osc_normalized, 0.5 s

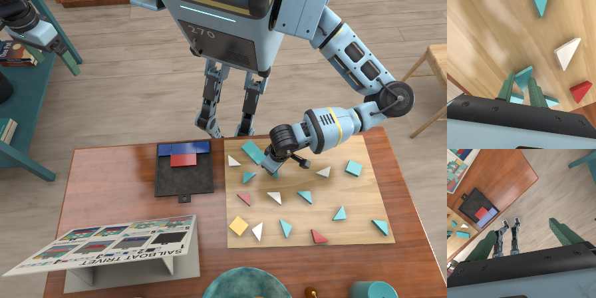R 461 -293 408, 0 0 -100, 0 -100 0, 110. L 350 324 40, 0 1 -100, 94 -33 -1, 30. Camera 748 328 918, -40 -20 -89, -41 91 -2

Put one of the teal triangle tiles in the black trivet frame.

[0.000, 0.000, 0.000, 0.000, 0.000, 0.000, -1.00, 0.088, -0.496, 0.229, -0.004, -0.003, 0.014, 0.54]
